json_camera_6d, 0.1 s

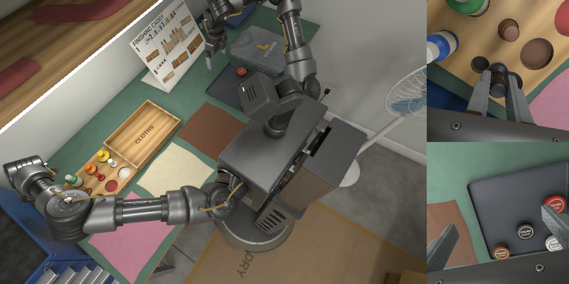R 16 -393 1060, 4 45 89, 55 -76 36, 110. L -554 231 881, 5 45 89, 98 13 -12, 20. Base. Camera 958, -4 -45 -89
{"right": {"position": [0.016, -0.393, 1.060], "rotation": [-0.836, -0.472, 0.281, 0.547, -0.756, 0.360], "gripper": 0.110}, "left": {"position": [-0.554, 0.231, 0.881], "rotation": [0.170, -0.885, 0.433, 0.984, 0.130, -0.120], "gripper": 0.020}, "base": [0.000, 0.000, 0.000]}

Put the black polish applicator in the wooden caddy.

{"right": {"position": [0.017, -0.393, 1.060], "rotation": [-0.836, -0.471, 0.281, 0.547, -0.755, 0.361], "gripper": 0.110}, "left": {"position": [-0.577, 0.237, 0.884], "rotation": [0.111, -0.890, 0.442, 0.993, 0.080, -0.086], "gripper": 0.015}, "base": [0.000, 0.000, 0.000]}
